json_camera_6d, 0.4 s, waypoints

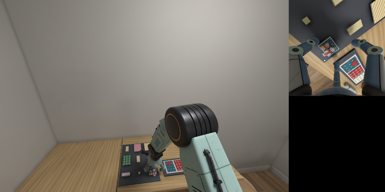R 64 481 699, -1 80 60, 83 -33 45, 91, tips 0 -59 147, 44 25 146, -44 25 147. Base. Camera 739, 0 -94 -34
{"arm": {"position": [0.064, 0.481, 0.699], "rotation": [-0.555, -0.505, 0.661, 0.832, -0.328, 0.448], "gripper": 0.091, "thumb": [0.000, -0.059, 0.147], "index": [0.044, 0.025, 0.146], "middle": [-0.044, 0.025, 0.147]}, "base": [0.000, 0.000, 0.000]}

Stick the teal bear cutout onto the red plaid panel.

{"arm": {"position": [0.056, 0.490, 0.700], "rotation": [-0.552, -0.525, 0.648, 0.834, -0.325, 0.446], "gripper": 0.076, "thumb": [0.000, -0.052, 0.147], "index": [0.039, 0.022, 0.146], "middle": [-0.039, 0.022, 0.146]}, "base": [0.000, 0.000, 0.000]}
